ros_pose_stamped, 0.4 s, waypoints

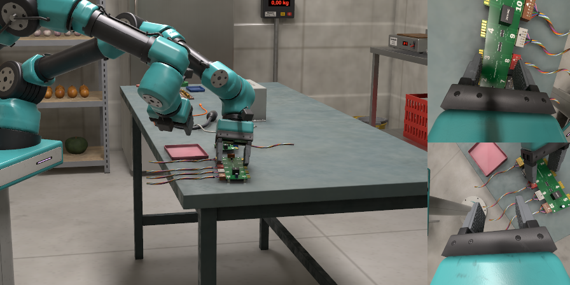R 710 -126 138, -13 78 -62, 99 8 -11, 60. L 819 -2 28, 12 -50 -86, -91 -41 11, 60. Camera 1399 -1727 487, -34 92 -22, 94 35 1
right_pose: {position: {x: 0.7101, y: -0.1258, z: 0.1377}, orientation: {x: -0.626, y: -0.645, z: -0.260, w: 0.353}}
right_gripper: {position: 0.0598}
left_pose: {position: {x: 0.8188, y: -0.0022, z: 0.0279}, orientation: {x: 0.817, y: -0.513, z: 0.189, w: 0.186}}
left_gripper: {position: 0.0599}

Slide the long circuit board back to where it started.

right_pose: {position: {x: 0.7100, y: -0.1260, z: 0.1377}, orientation: {x: -0.626, y: -0.645, z: -0.260, w: 0.353}}
left_pose: {position: {x: 0.7775, y: 0.0159, z: 0.0968}, orientation: {x: 0.817, y: -0.513, z: 0.189, w: 0.187}}
